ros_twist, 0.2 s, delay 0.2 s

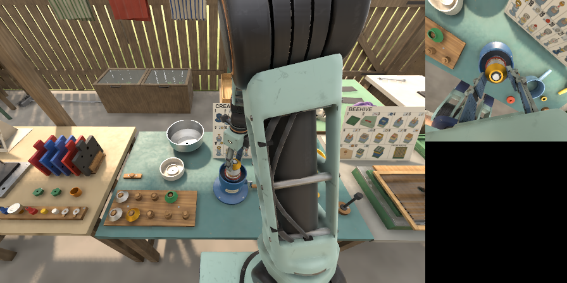R 421 48 203, 0 0 -100, 76 -65 0, 55. Base. Camera 0 135 765, 69 0 -73, 0 -100 0

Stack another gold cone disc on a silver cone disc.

twist: {linear: {x: 0.002, y: 0.000, z: -0.055}, angular: {x: 0.00, y: 0.00, z: 0.00}}
gripper: {position: 0.051}
cmd_vel: {linear: {x: 0.000, y: 0.000}, angular: {z: 0.00}}
